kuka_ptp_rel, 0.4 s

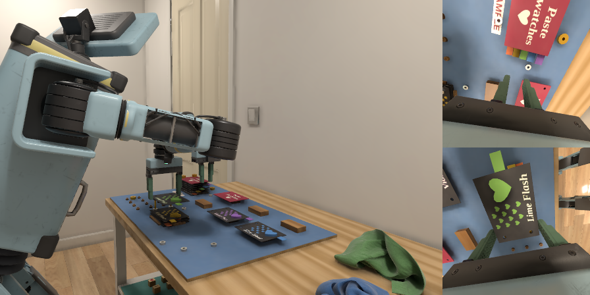R joints 102 11 -90 111 78 -92 10, 357 24 86, 0 0 -100, -100 0 0, 87. L joints 106 25 -89 77 83 -87 -38, 582 146 88, 0 1 -100, 100 0 0, 28. Torso joints 427. Base. Camera -22 -947 358, 52 85 -11, 85 -53 1

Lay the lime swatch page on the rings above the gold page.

R: PTP_REL {A1 -0.57, A2 -0.81, A3 -0.55, A4 -1.08, A5 -0.74, A6 0.45, A7 -0.17}
R: GRIP(78.8)
